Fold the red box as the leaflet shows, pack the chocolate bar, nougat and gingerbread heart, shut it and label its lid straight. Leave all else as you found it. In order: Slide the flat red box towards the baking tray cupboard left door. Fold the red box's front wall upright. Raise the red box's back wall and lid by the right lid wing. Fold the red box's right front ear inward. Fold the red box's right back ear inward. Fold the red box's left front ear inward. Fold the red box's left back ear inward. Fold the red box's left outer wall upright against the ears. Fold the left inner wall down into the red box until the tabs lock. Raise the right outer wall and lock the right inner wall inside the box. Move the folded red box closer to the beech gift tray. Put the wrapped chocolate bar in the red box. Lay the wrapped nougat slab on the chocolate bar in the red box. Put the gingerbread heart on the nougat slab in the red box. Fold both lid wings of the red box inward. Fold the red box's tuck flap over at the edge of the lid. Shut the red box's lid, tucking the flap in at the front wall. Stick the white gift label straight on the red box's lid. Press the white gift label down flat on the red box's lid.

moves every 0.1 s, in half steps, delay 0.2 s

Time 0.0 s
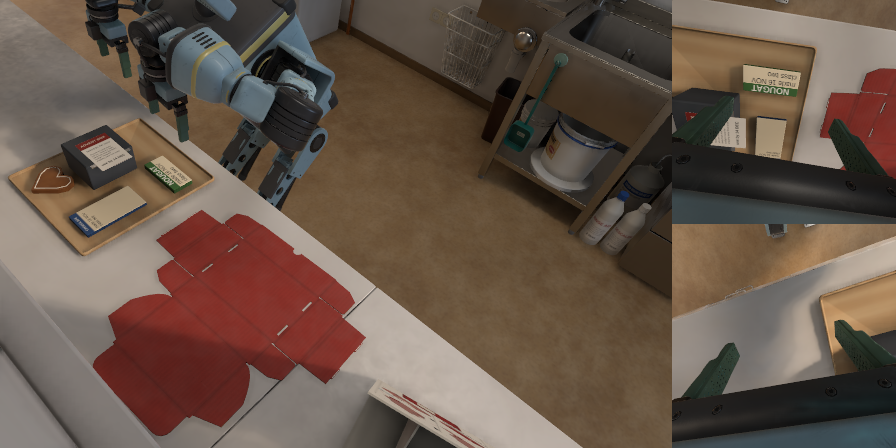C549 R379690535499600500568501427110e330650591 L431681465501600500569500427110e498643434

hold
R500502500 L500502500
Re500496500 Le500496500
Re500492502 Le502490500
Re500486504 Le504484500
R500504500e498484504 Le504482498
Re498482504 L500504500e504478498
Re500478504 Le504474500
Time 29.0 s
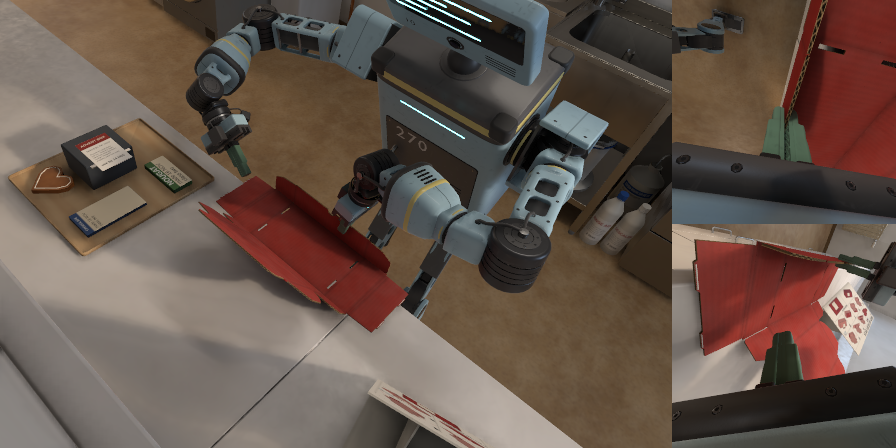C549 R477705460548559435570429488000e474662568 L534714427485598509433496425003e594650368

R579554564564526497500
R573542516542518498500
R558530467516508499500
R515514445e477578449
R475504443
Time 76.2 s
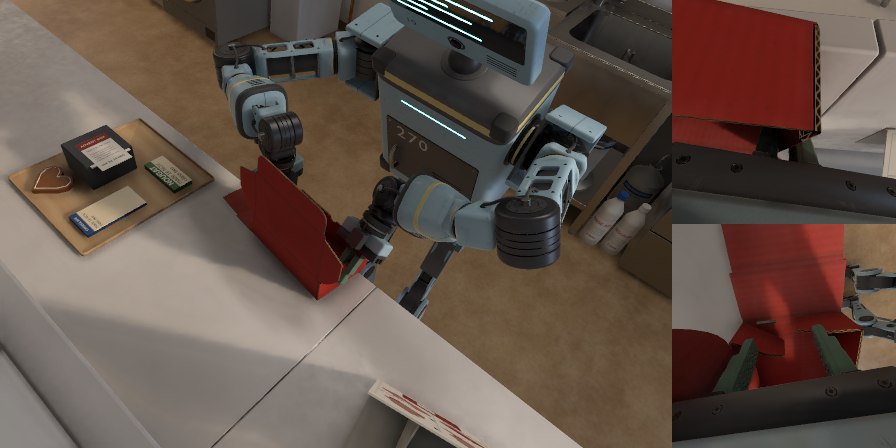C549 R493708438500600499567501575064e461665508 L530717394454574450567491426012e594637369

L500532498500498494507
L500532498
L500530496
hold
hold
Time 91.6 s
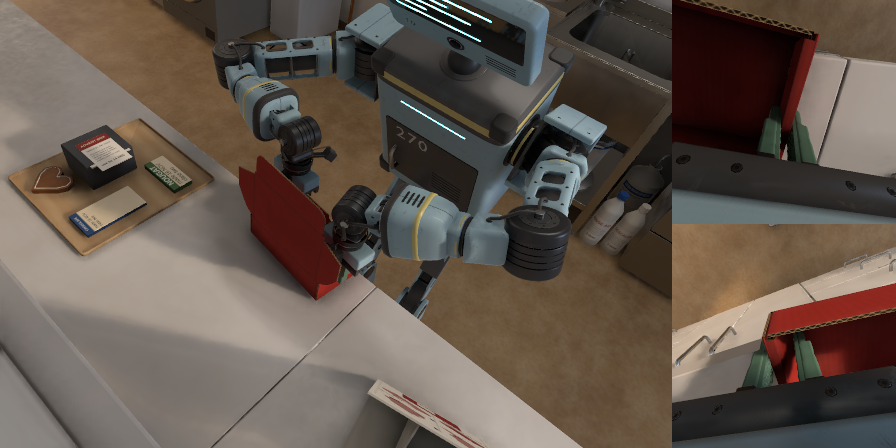C549 R502717448501600498566497425021e460666514 L531717396500600499567500425009e598639367

R496492506504500502490
R496492506504500502491
R498494504502500502492
R500498502502500502493
R500498500502500502495
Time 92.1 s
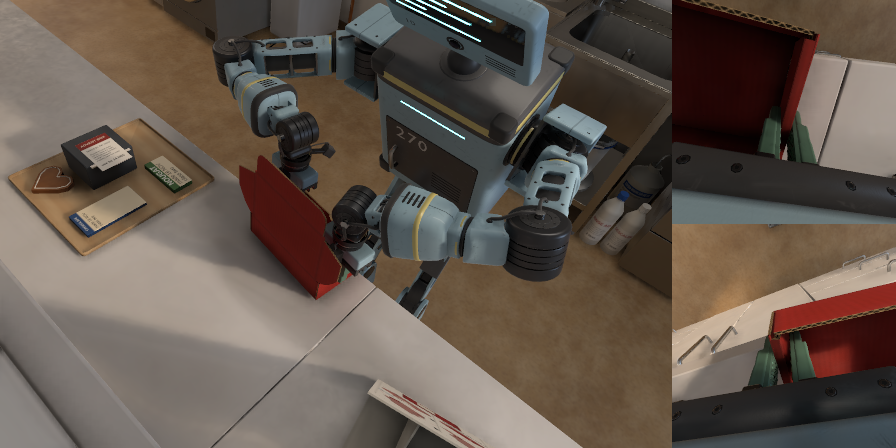C549 R502716448501600498566498425011e460665514 L531717396500600500567500425009e598640367

R500498500500500500495
R500500500500500500495
hold
R500498500500500500510
R500498500500500500509
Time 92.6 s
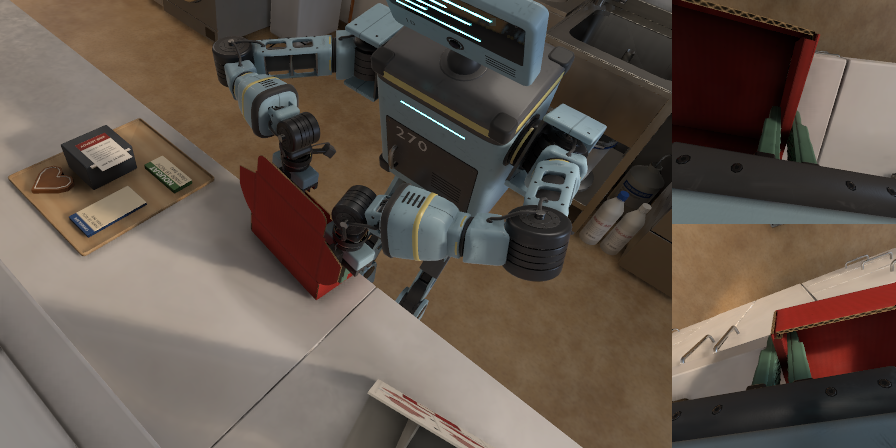C549 R502716448501600499566499425009e460665513 L531717396500600500566500425009e598639367

hold
hold
R496502498496500504500
R479502483483498523500
R460502468468498546500
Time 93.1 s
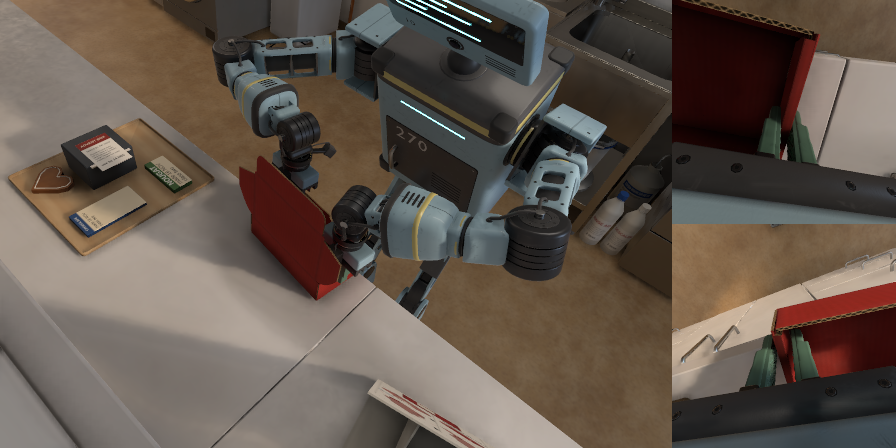C549 R502716448499600498566499425018e460665513 L531717395500600499566499425009e598639367

R452500460461498558500
R452500458461496558500
R452500458461496560500e503514482
R456500460461496556497e505518482
R473498475476498535500
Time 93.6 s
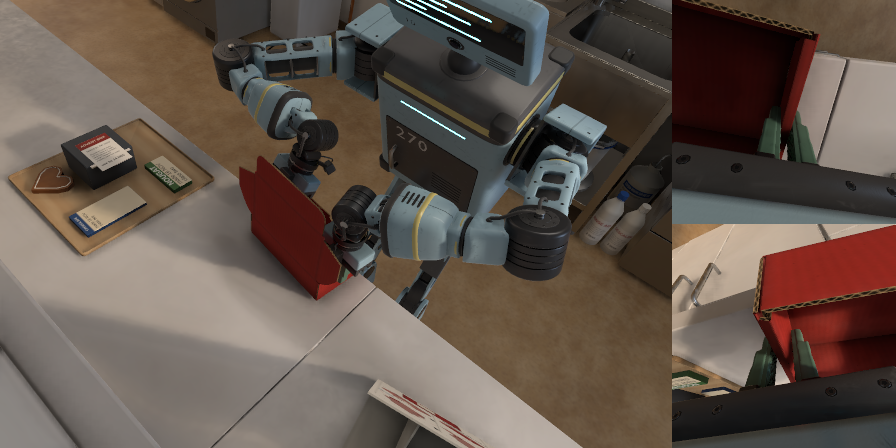C549 R490716438454583467567508426018e461667511 L531717395500600499566499425009e598639367

R490498493491500512497
hold
R498502502500500500497
R498508502
R498516502
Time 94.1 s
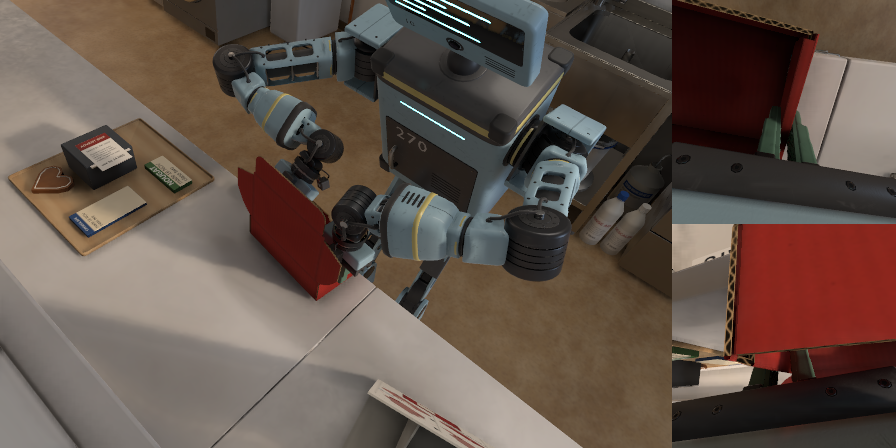C549 R486716435443570457566509426013e461669510 L531717395500600499567500426009e598640367

R496522502502502502500
R496526502
R496526504504502502496
R496530504504504502508
R496532504 L500500500
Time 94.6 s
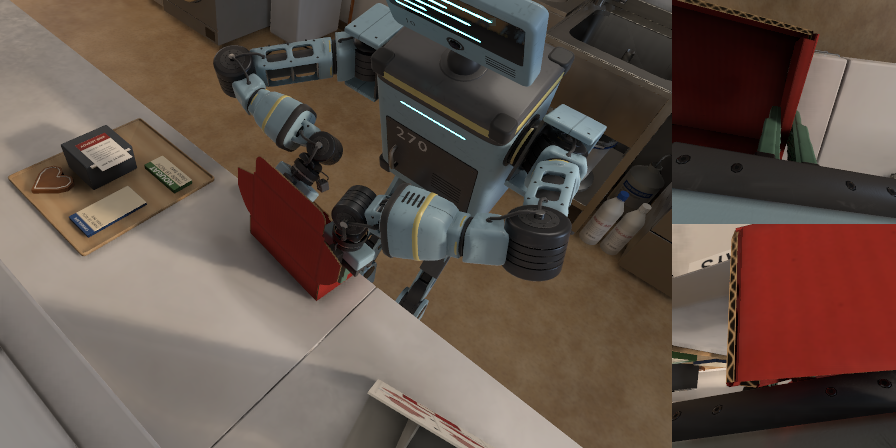C549 R486718435443570456567508426013e461670511 L531717396500600499567500426009e598640367

R494532504
hold
hold
R494526502500502506500
hold
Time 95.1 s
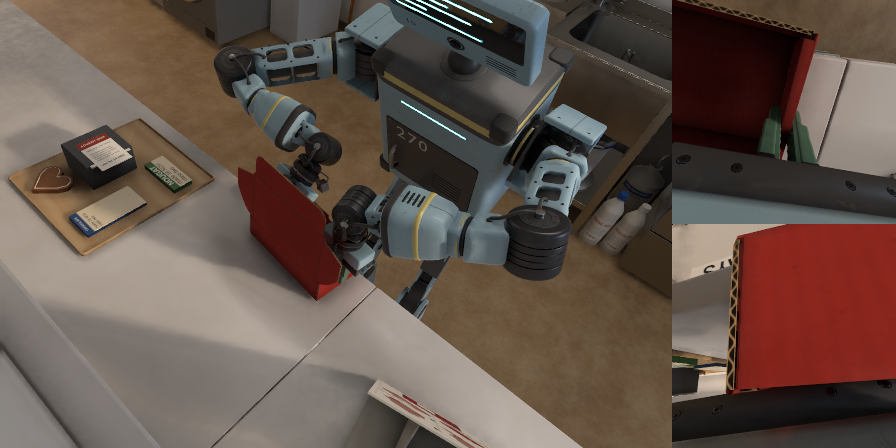C549 R487719435445572458567508426013e461670511 L531717396500600499567499426009e598640367

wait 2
R494520502500502506490
R494512502
R494500500
R496490500502502510514
R494488500
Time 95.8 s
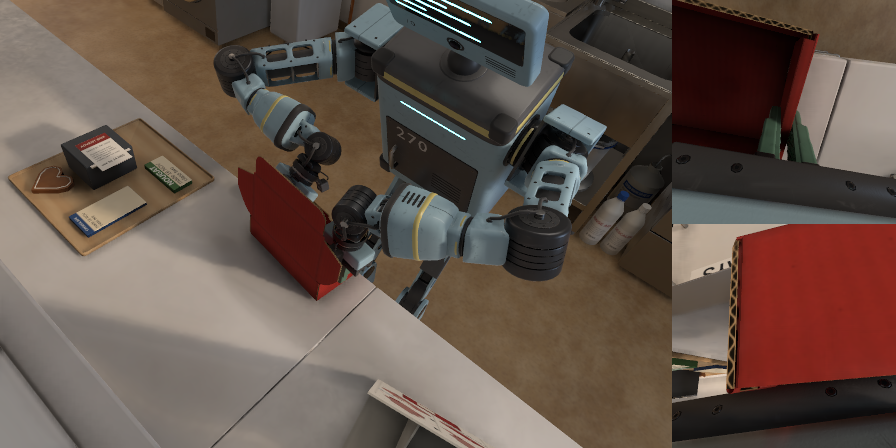C549 R487719435446573457567506426011e461671512 L531717396500600499567499426009e598640367

R494496500
hold
R502500502504500500500e501490490
R510500507517502479500
R519500515532504456500
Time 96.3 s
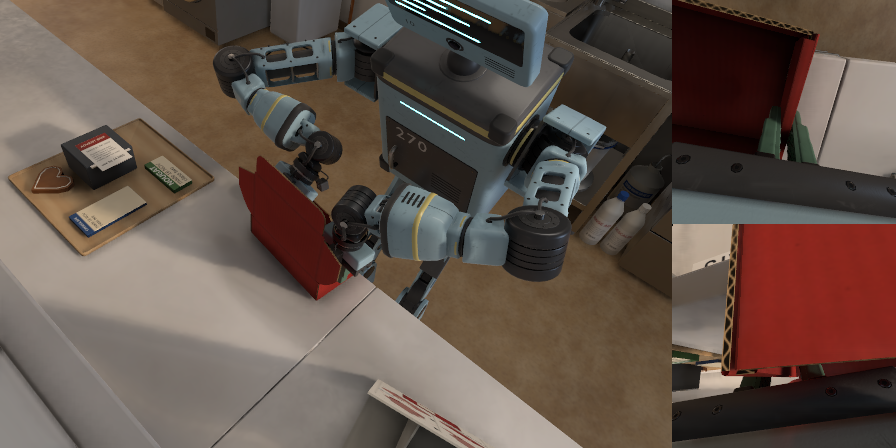C549 R486717435443571458566509425025e461669510 L531717395500600499566499425009e598640367

R523500521539504444500
R525500521541504442500
R527498521541504442500e498484498
R527498521539504444474
R517498513524502465500
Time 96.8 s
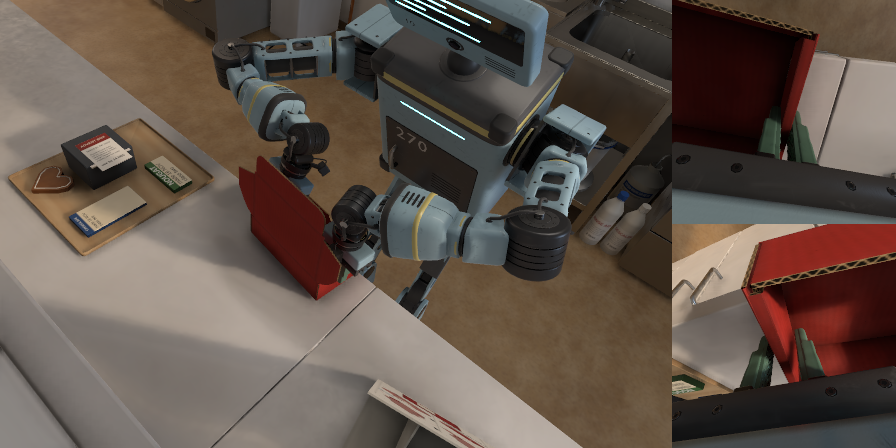C549 R491717440479597486567504425025e460664511 L531717396500600499566499425009e598640367

R508500506509500486500
R502502502
hold
hold
R500492502 L500490498
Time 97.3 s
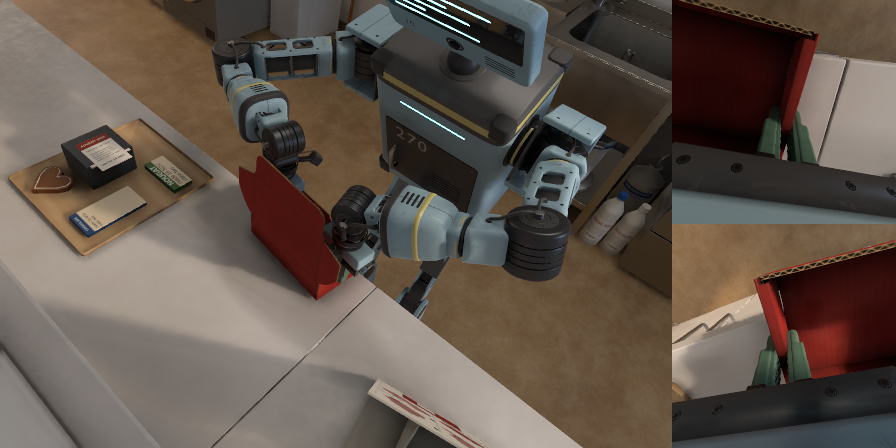C549 R494716442500600500566500425009e460664511 L531717396501600500566499425009e598640367

R502482498 L504480496
R515478483502498500500 L519478483500496500500
R530482464502496502500 L536482468500494500500e541482484
R542488450502494502500 L550486455498494500500e555482479
R547490446500492500500 L558488451498492500500e565488477
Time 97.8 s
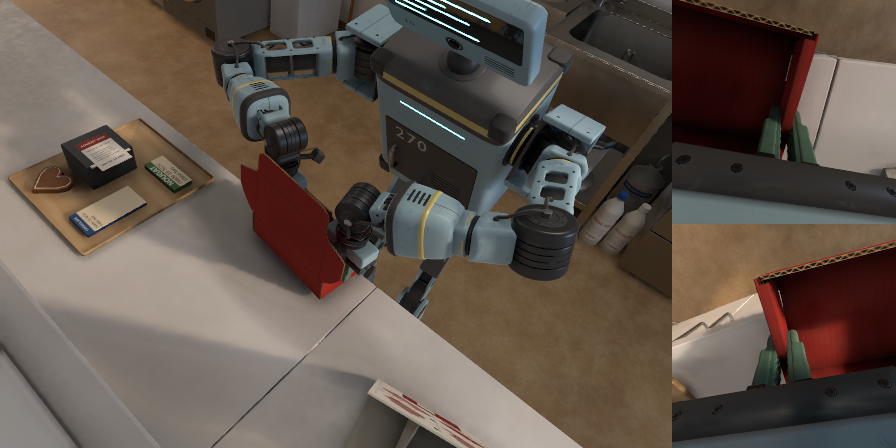C549 R497712438500600500567500426009e461663505 L535713393501600500568500426009e603637365

R547494446500492500500 L560492451500492500500e569496477
R545492448502492500500 L556490453500492500500e567494481
R534494460 L542492462
R523496475500496500500 L527494475498496500500
R509500490 L513496487
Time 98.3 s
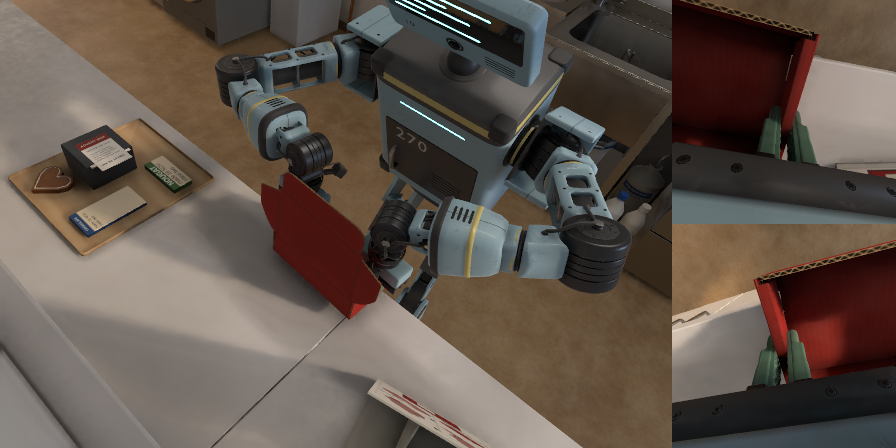C549 R509710424500600500571500430009e467662488 L550710381500600500572500430009e619635359

hold
hold
hold
B500499500
B501496500
B503491500
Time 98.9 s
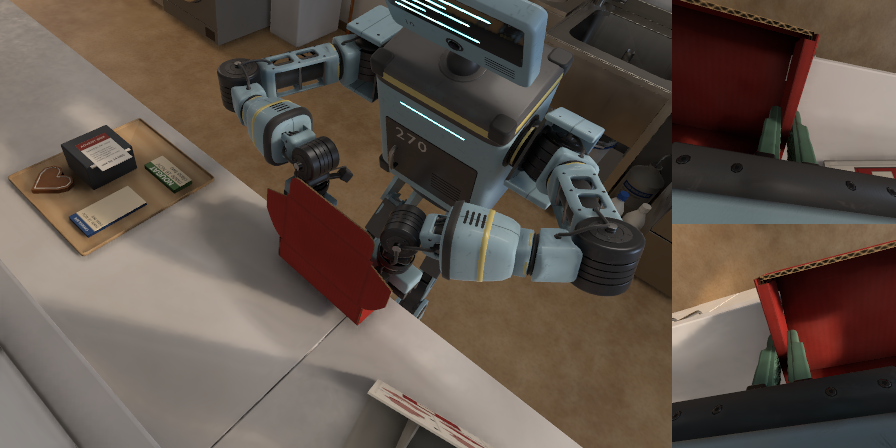C549 R511710422500600499572500430009e467663486 L551710380500600500572500431009e622635359

R496502504 B505486500
B506481499
B507477499
L498500500 B509474500
B510471500
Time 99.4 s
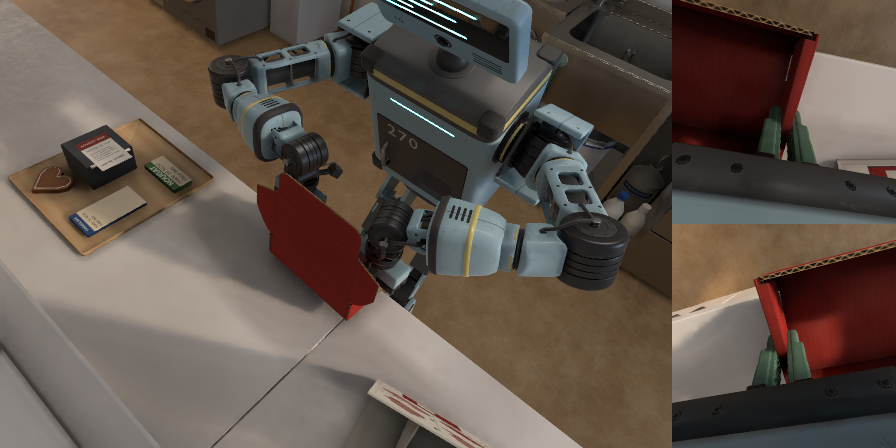C549 R503710426500600499572500430009e460663490 L543710383500600500572500431009e614635362

B510467499
B511465499
B512464499
B512463499
B512463499
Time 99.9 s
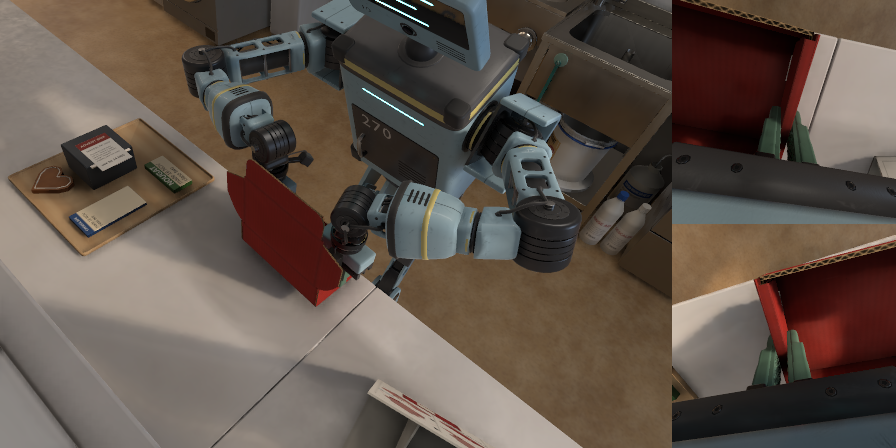C549 R485710434500600499571499430009e443663497 L526710391500600500572499431009e596635370

B512463500
B511464500
B511465499
B511467499
B510469499
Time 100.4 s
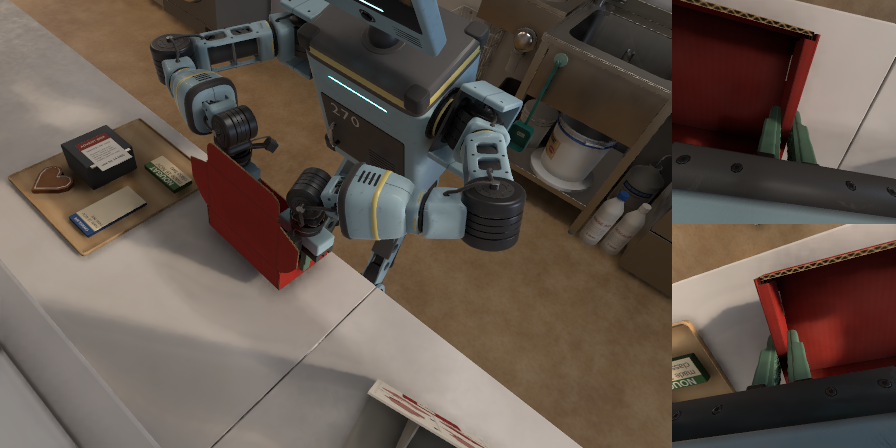C549 R466710442500600499571499430009e424663506 L507710399500600500572499430009e577635378

B509473500
B507477500
B506480500
B505485499
B504490499
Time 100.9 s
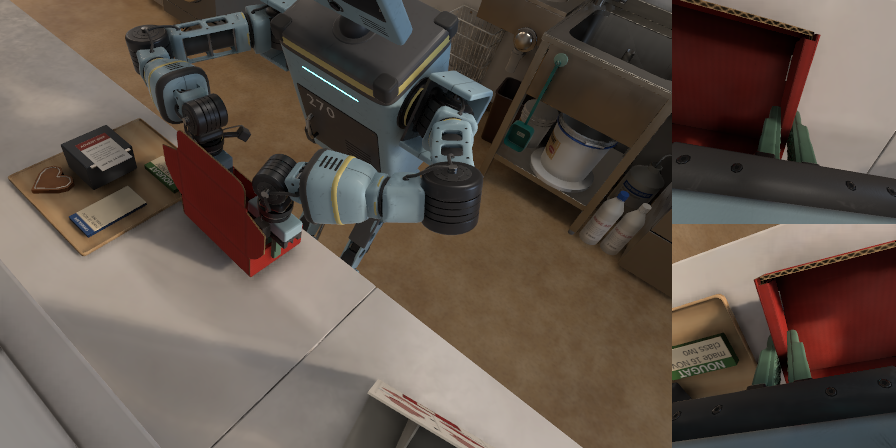C549 R453710448500600499571500430009e410663512 L493710405500600500572499430009e563635384

B502494500
hold
hold
hold
hold
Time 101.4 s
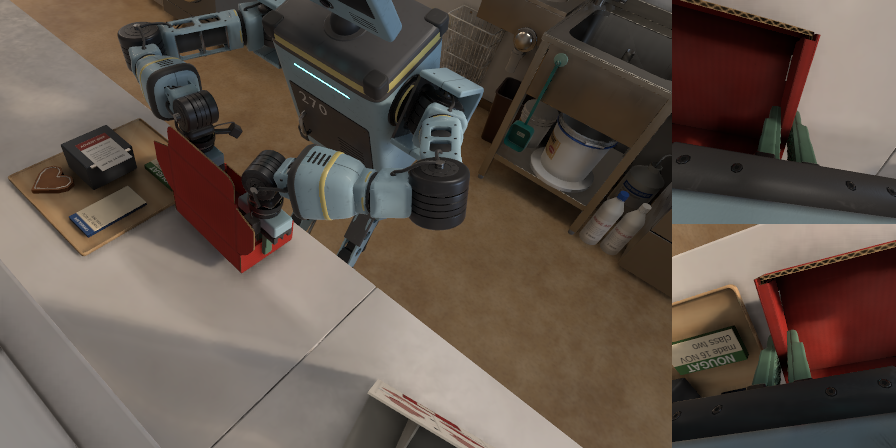C549 R450710450500600499571500430009e407663513 L490710406500600500572499430009e560635385

hold
hold
hold
R495500484500500500500 L497500484
R490502464500498500500 L492502466500498500500
R481506439 L485504443
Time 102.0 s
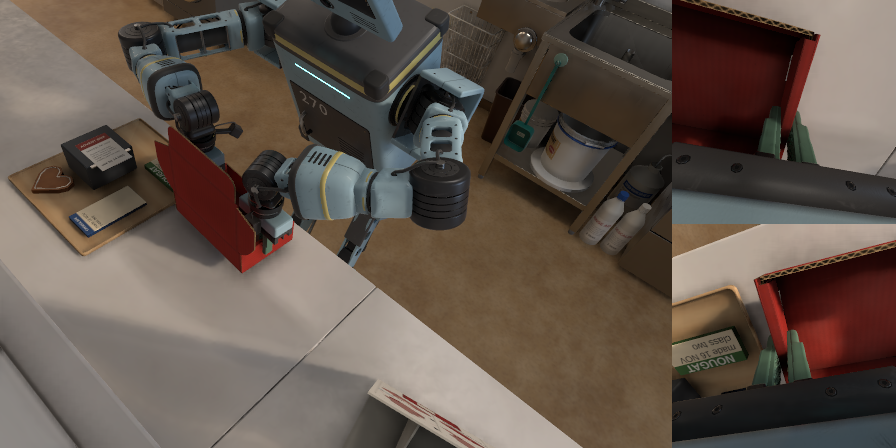C549 R450710449500600499571499430009e407663513 L490710406500600500572499430009e560635385

R476506419500496500500 L480506423500496500500
R473506409500496502500 L478506415
R476508413500496502500 L480508417498494502500e488508501
R483516437 L485514443e486510501
R488524465 L490520466e488510501
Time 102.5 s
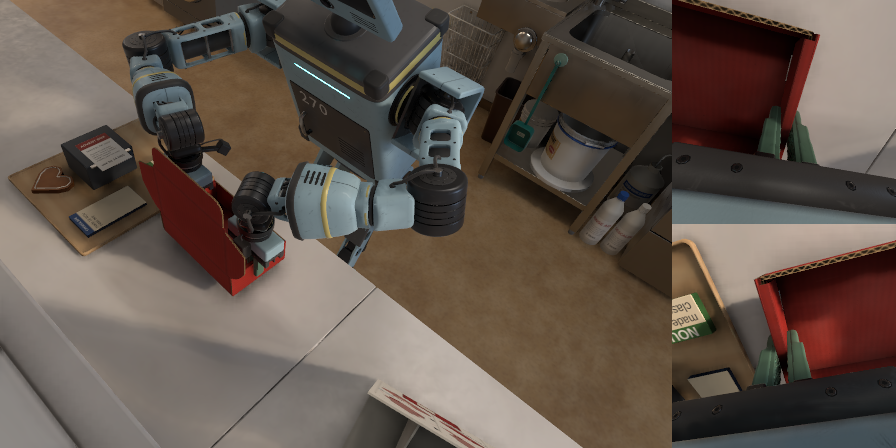C549 R444711430500600500573500432009e415663499 L486712388501600500573500432009e559639385

R495524486 L495522486e494514498
R498518496500500500500 L498516496e498512498
R500510500 L500510500e500508498
Le500500500
hold
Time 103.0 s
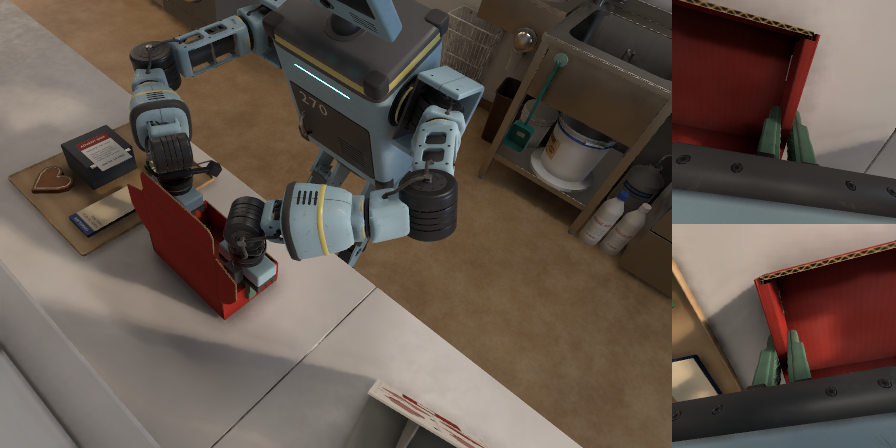C549 R442716423500600499574499433009e418665496 L484716381501600500574499433009e558642384

hold
R500502500502500500508 L500500500500498500509
R500500500
R500500500500500500515 L500500500500500500517
hold
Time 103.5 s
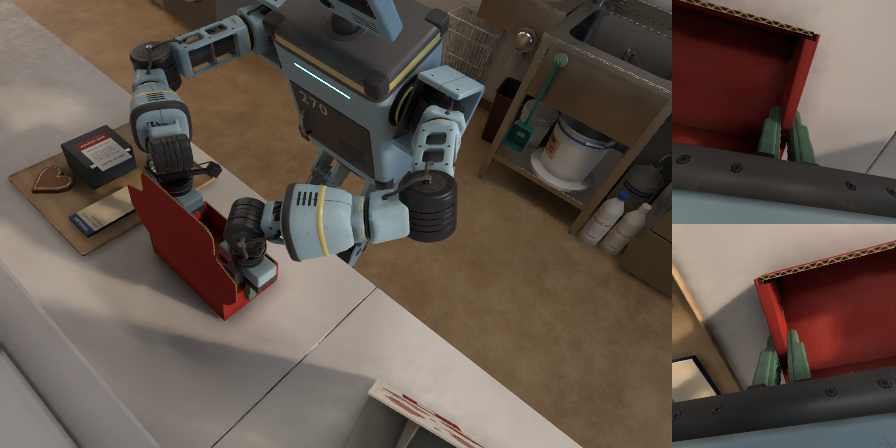C549 R442716423500600499574500433009e418665496 L484716381500600500575499433009e558642384

hold
L500500500
R502492502 L500490500
R502450510 L500446500
R495410520500500500531e485450513 L504402498500504502500e518452505
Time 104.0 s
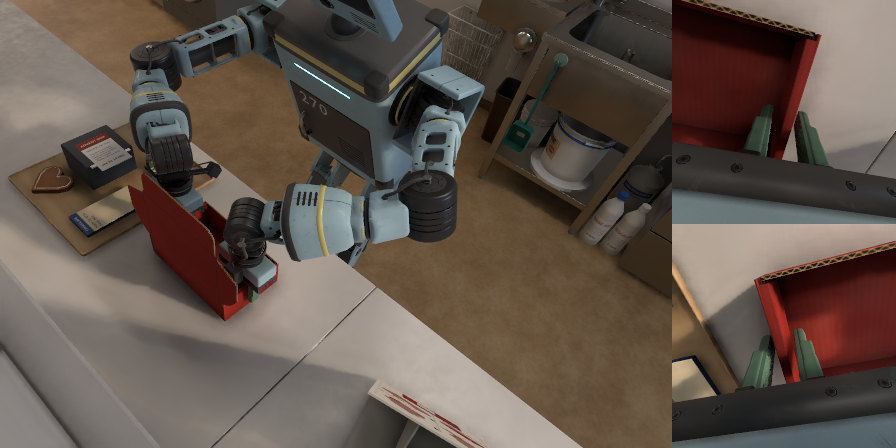C549 R442716423500600499574500433024e418664496 L484716381500600500574499433026e558642384

R460414538 L524392491499522512500e554454499
R421448556500500500540 L545410482499542520500e590474492
R399466563502498498540 L555426473499556526500e608496493
R393468557500498498540 L551430469498564530506e604506497
R391478531500498500529 L534440462498568530500e582514500
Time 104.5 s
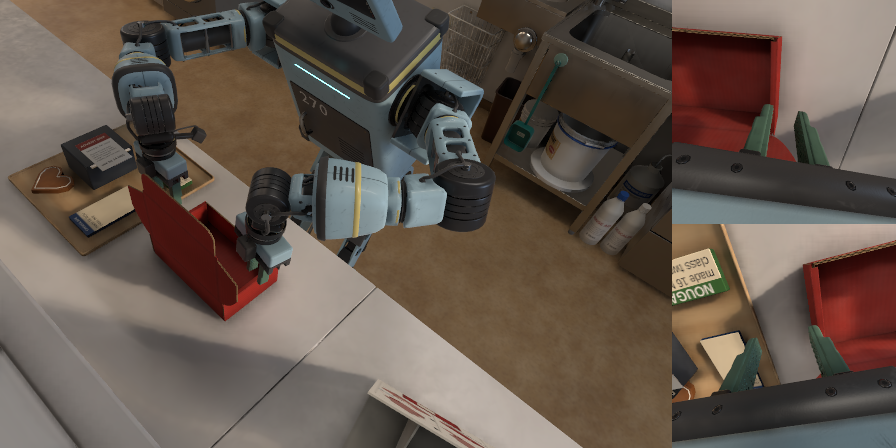C549 R428698434500600499574499433069e409655508 L492692378487599501553508416026e575634384

R394486499 L512444455498568530512e546514500
R405512477502500500500 L494448450498566530500
R420532470 L483452447498566532506
R453530480 L476462451498566532500
R484512493 L468474460498566532500
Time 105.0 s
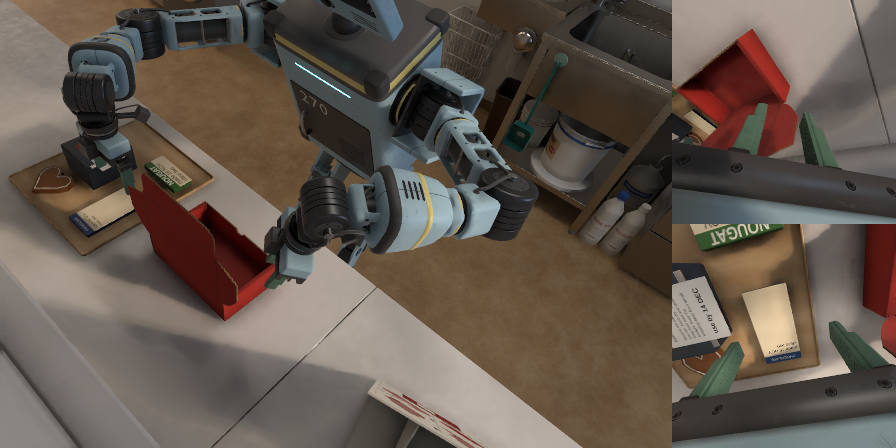C549 R404697435501600499575499434098e407653513 L495678368465593513498513401045e587637384

L455494472496566532500
L445516485496564530500e426524496
L452524492497550524500
L466520496499532518500
L484510499499516510500
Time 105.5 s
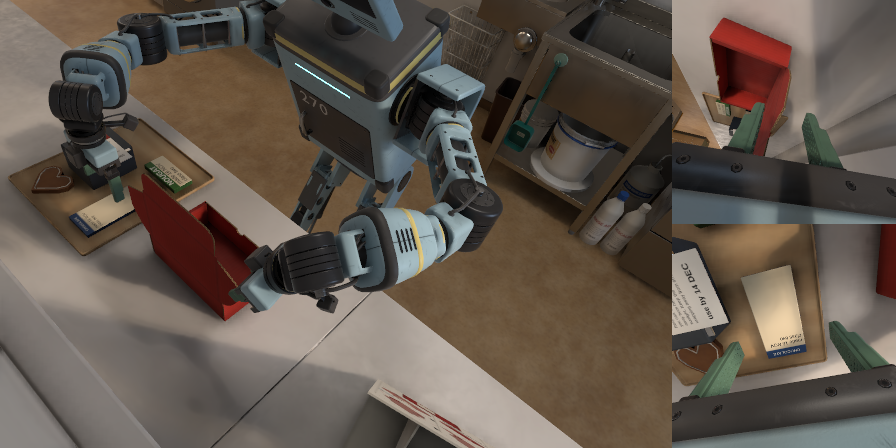C549 R400700434500600499575499434098e408655510 L483676360454580538437501422045e570645382

hold
hold
hold
hold
hold
R500498500 L500498498
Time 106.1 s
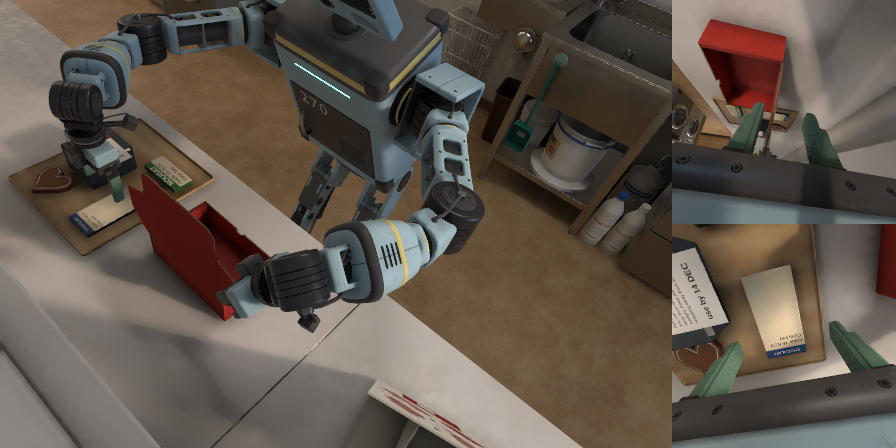C549 R400699434500600499575499434098e408655510 L481677359453578541432498427045e567646382

hold
hold
hold
R496520500
R492542500
R486570503 L500500500
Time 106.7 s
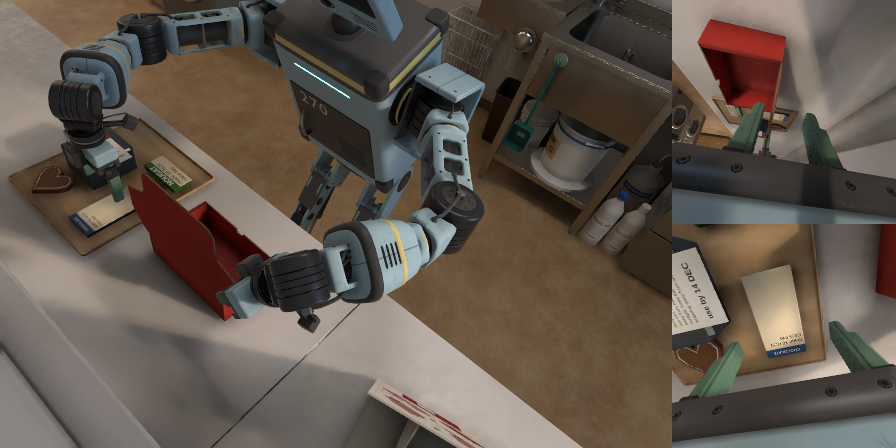C549 R400700434500600499575499434098e408655510 L481677359453579541432498427045e567646382

R482586503500502500497
R488578503
R496554500498500500497
R500526500
R500512502500500500497
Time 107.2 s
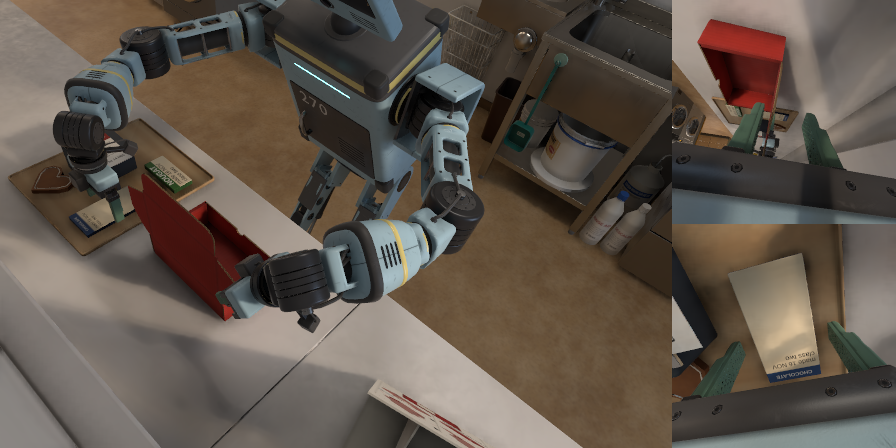C549 R397718434501600499574499433092e409664510 L481677359454579541432498427045e567646382

R500502500
R500502498500500500497
R500502500
R500502500500500500497
R500502500
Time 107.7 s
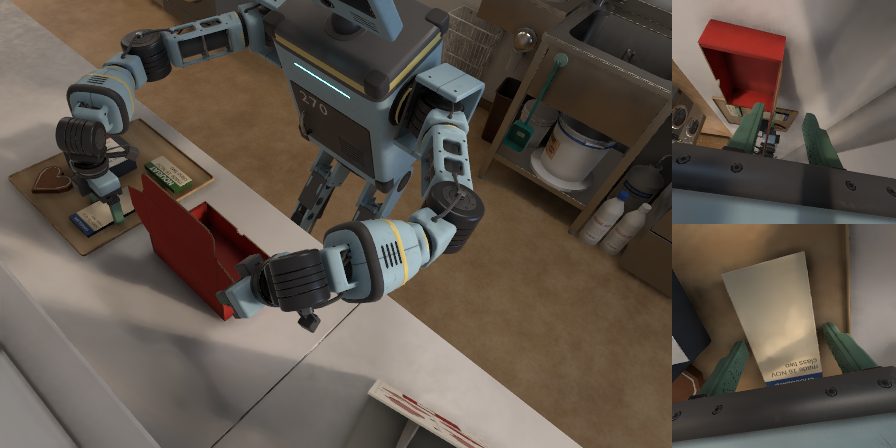C549 R397721434501600499574499433086e409666511 L481677359453579541432498427045e567646382

R500502500500500500497
hold
R500500500500500500497
hold
R500500500500500500497
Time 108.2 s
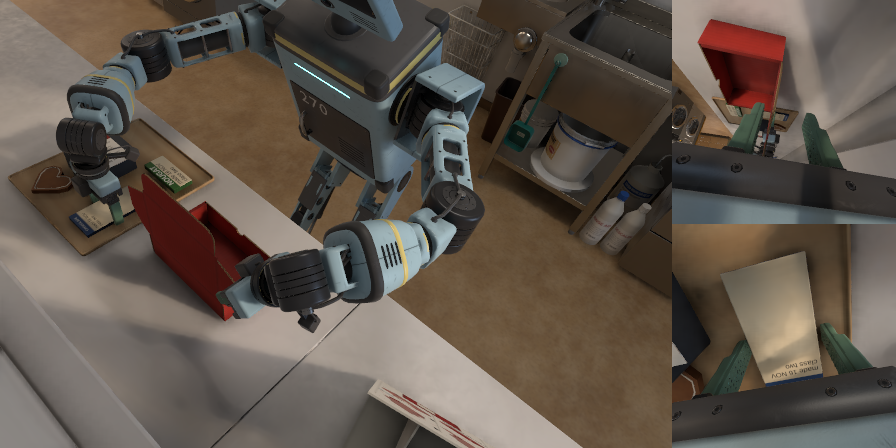C549 R397721434501600499574499433077e409666511 L481677359453579541432498427045e567646382

hold
R500500500500500500497
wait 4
R500482500
R500460500e496474500
R502428502e494458502
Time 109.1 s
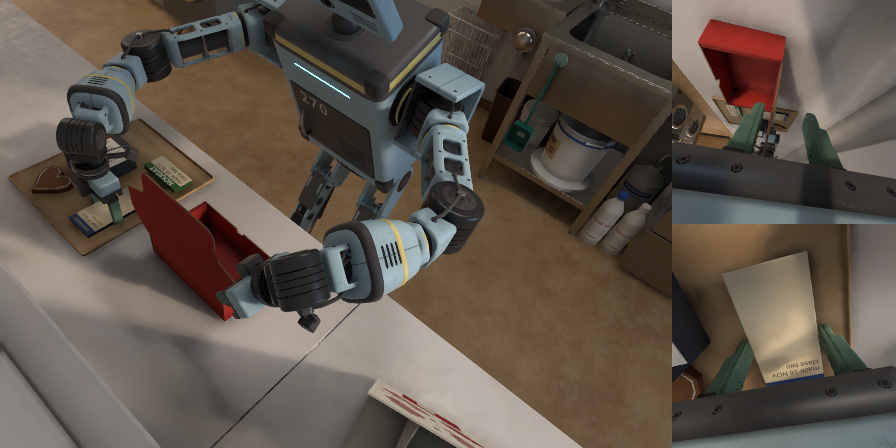C549 R397721434501600499574499433075e409666511 L481677359453579541432498427045e567646382

R506406506
R514394505500492500500
R524406507500482500500
R538442506500460500500
R552480505502438498500
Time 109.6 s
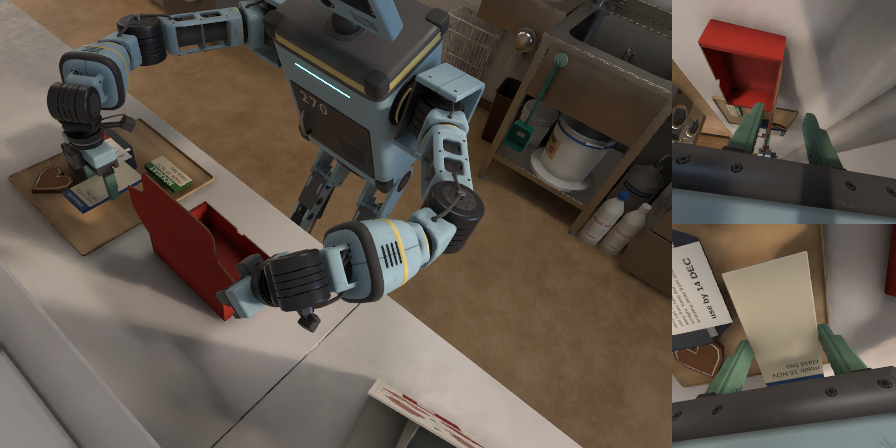C549 R400697436500600499578499438075e408654512 L481677359453579541432498427045e567646382

R557500515502426498500e493498514
R555500523500426498500
R555500523500426500500
R557498513500426500500
R558500499500426498500
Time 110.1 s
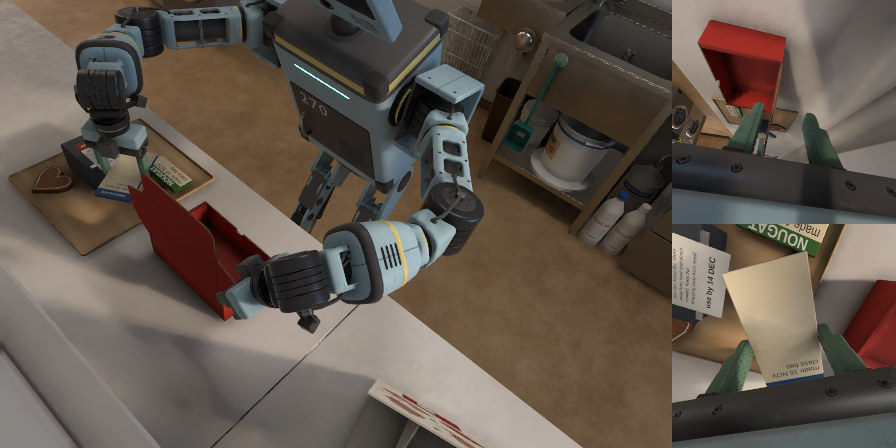C549 R413694439501600500600499490075e406653514 L481677359454579541432498427045e567646382

R559500487502426498500
R559500481502426498500e516494467
R561500475500430498500e520492461
R570504458500444500500e529496448
R577510442500464500500
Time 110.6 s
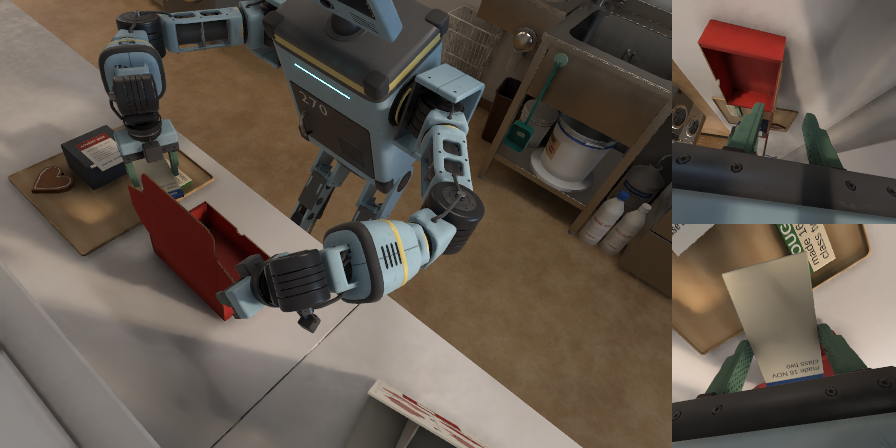C549 R430694437501600501579499561075e409653509 L481677359453579541432497427045e567646382

R584512426500482500500
R592516415
R592520413
R590522415e588500419
R570536426e581506436
